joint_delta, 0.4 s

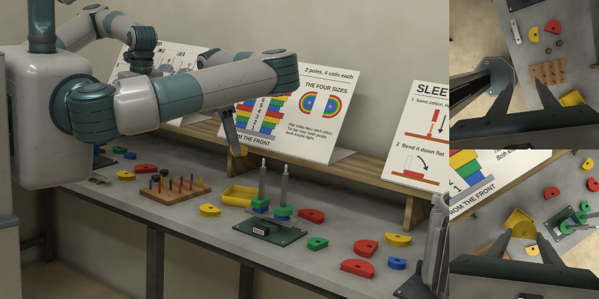R joints 101 16 -97 103 -97 91 -66, 613 -28 183, 26 -13 -96, -46 -89 0, 67. L joints 108 38 -91 137 108 -89 15, 394 151 228, -1 5 -100, 99 11 0, 60. Torso joints 674. Base. Camera -483 -1404 707, 58 76 -29, 80 -60 5

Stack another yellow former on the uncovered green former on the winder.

R551629513541576582648490 L424601402493356456391500 B500500500
